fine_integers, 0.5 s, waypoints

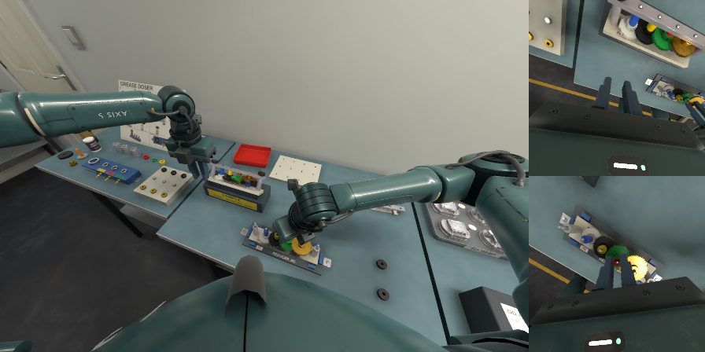R 343 -93 85, 23 8 -97, 35 -94 0, 13. L 497 154 182, 0 0 -100, -30 -95 0, 21. Base. Camera 111 -6 542, 71 -5 -70, -7 -100 0
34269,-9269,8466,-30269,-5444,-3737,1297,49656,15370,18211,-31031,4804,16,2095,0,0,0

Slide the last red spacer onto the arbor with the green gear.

34285,-9216,8138,-29615,-7630,-3661,0,49627,15364,18195,-31030,4805,18,2095,-1,16,-5
